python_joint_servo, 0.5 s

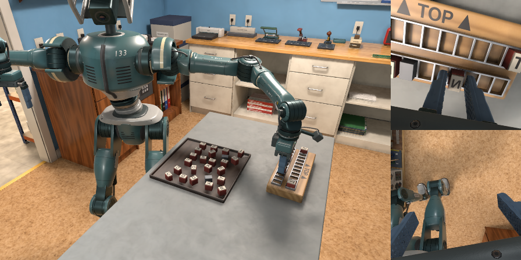R joints 110 85 -84 138 -69 106 -124, 271 -310 1076, 0 0 -100, 0 -100 0, 110. L joints 53 87 -60 69 -90 83 49, 359 648 918, -2 1 -100, 92 -40 -2, 25. Torso joints 402. Base. Camera 1123 431 1488, -86 -8 -50, -9 100 -1
right.servo_j([1.918, 1.482, -1.464, 2.402, -1.205, 1.847, -2.169])
right.gripper.move(0.110)
left.servo_j([0.931, 1.510, -1.053, 1.212, -1.572, 1.457, 0.856])
left.gripper.move(0.025)
torso.move(0.402)
base.move(0.000, 0.000, 0.000)

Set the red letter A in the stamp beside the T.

left.servo_j([0.972, 1.522, -1.011, 1.278, -1.595, 1.538, 0.823])
left.gripper.move(0.032)
